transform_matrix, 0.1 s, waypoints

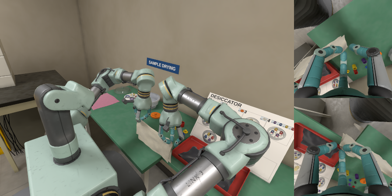R 399 -63 179, 0 -15 -99, -1 99 -15, 12, tips 0 -26 147, 10 3 142, -6 1 143. L 396 147 178, 0 14 -99, 0 99 14, 12, tips 0 27 147, 11 -4 142, -5 0 141. Base. Camera -1 -354 616, 59 68 -44, 76 -65 3
right matrix: -1.000 -0.013 -0.001 0.399 -0.012 0.989 -0.148 -0.063 0.003 -0.148 -0.989 0.179; gripper: 0.012; thumb: 0.000 -0.026 0.147; index: 0.010 0.003 0.142; middle: -0.006 0.001 0.143
left matrix: -1.000 -0.003 0.001 0.396 -0.003 0.990 0.140 0.147 -0.001 0.140 -0.990 0.178; gripper: 0.012; thumb: 0.000 0.027 0.147; index: 0.011 -0.004 0.142; middle: -0.005 0.000 0.141
base: 0.000 0.000 0.000

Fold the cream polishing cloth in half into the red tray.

right matrix: -1.000 -0.013 -0.001 0.399 -0.012 0.990 -0.143 -0.064 0.002 -0.143 -0.990 0.179; gripper: 0.000; index: 0.003 0.002 0.139; middle: 0.001 -0.001 0.139
left matrix: -1.000 -0.003 0.001 0.396 -0.003 0.990 0.144 0.147 -0.001 0.144 -0.990 0.178; gripper: 0.000; index: 0.004 -0.003 0.140; middle: 0.002 0.001 0.137
base: 0.000 -0.012 0.001
